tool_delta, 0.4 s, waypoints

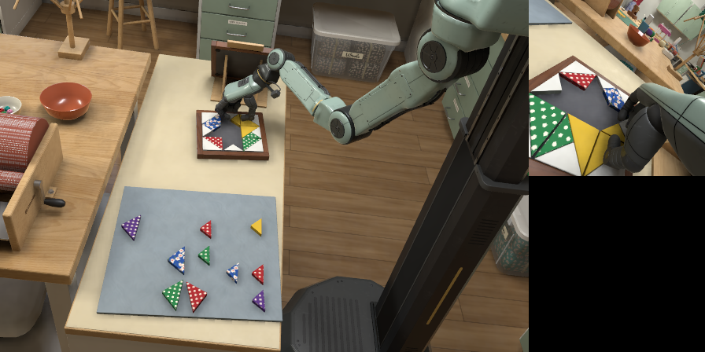R 48 1144 1480, 0 100 0, -100 0 -1, 18, tips 22 30 129, 23 82 131, 8 52 89, -13 49 79. Base. Camera 1169, 9 68 73, 99 -13 0

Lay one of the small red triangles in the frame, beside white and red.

R504501492500500499499t500501500i500500500m500500500r500500500 B500500500
